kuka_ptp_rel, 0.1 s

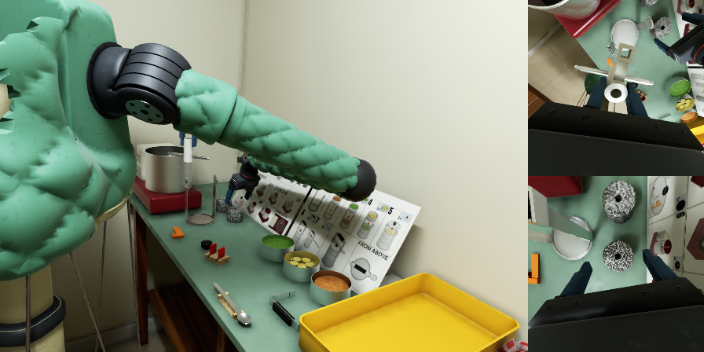R joints 51 53 -69 108 -112 61 -6, 749 -218 939, 23 36 -91, 84 -55 0, 90. L joints 79 25 -80 116 -97 99 90, 623 -60 1169, -1 0 -100, 1 -100 0, 34. Torso joints 849. Base. Camera -616 -657 1442, 93 23 -27, 26 -96 7

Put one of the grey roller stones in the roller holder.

R: PTP_REL {A1 -0.50, A2 -0.96, A3 -0.51, A4 -1.31, A5 -1.11, A6 -0.32, A7 -0.18}
L: PTP_REL {A1 0.00, A2 -0.01, A3 0.00, A4 -0.05, A5 0.01, A6 0.00, A7 -0.04}
L: GRIP(23.7)
